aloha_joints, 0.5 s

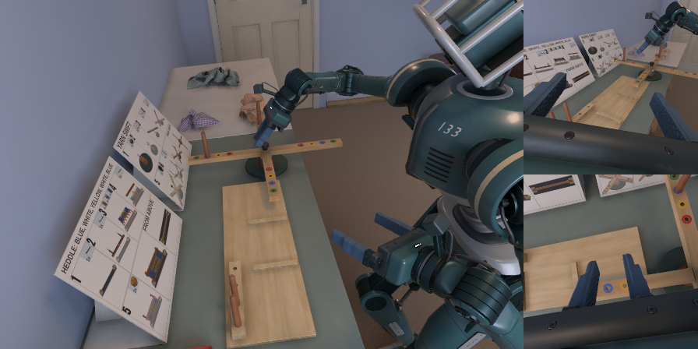R joints 52 68 -39 124 -120 83 44, 487 -308 220, 61 1 -79, 3 -100 1, 32. L joints -6 29 36 142 -76 71 -43, 338 208 308, 54 -84 -7, -82 -51 -25, 110. Torso joints 379. Base. Camera 519 696 786, -3 -82 -57, -99 9 -8
[-0.106, 0.506, 0.626, 2.486, -1.322, 1.247, -0.745, 1.00, 0.907, 1.186, -0.689, 2.159, -2.102, 1.451, 0.766, 0.29, 0.379, 0.000, 0.000, 0.000]

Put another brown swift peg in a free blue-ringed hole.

[-0.107, 0.505, 0.626, 2.486, -1.321, 1.247, -0.747, 1.00, 1.030, 0.797, -0.848, 2.096, -2.263, 1.594, 0.794, 0.29, 0.379, 0.000, 0.000, 0.000]
